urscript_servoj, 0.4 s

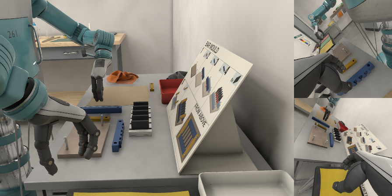R joints -13 65 17 105 93 -66 -48, 380 -420 128, 0 0 -100, 65 76 0, 51, tips 15 14 124, 21 80 125, 4 80 125. L joints 44 45 -63 116 73 -61 -33, 345 95 71, 0 0 -100, 1 100 0, 41, tips 15 -20 124, 21 -75 125, 4 -76 125. Torso joints 342. Base. Camera 527 -821 383, 0 94 -34, 100 -1 -3
servoj([-0.2237, 1.1339, 0.2958, 1.8348, 1.6255, -1.1606, -0.8362]) # right
rq_move(121) # right
set_thumb([0.015, 0.014, 0.124]) # right
set_index([0.021, 0.080, 0.125]) # right
set_middle([0.004, 0.080, 0.125]) # right
servoj([0.7686, 0.7825, -1.1040, 2.0283, 1.2764, -1.0648, -0.5811]) # left
rq_move(146) # left
set_thumb([0.015, -0.020, 0.124]) # left
set_index([0.021, -0.075, 0.125]) # left
set_middle([0.004, -0.076, 0.125]) # left
set_torso([0.342])
set_base([0.000, 0.000, 0.0000])

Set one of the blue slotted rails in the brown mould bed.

rq_move(120) # right
servoj([0.7084, 0.7664, -1.1363, 1.9542, 1.2476, -0.9993, -0.6666]) # left
rq_move(139) # left
set_thumb([0.015, -0.018, 0.124]) # left
set_index([0.021, -0.077, 0.125]) # left
set_middle([0.004, -0.077, 0.125]) # left
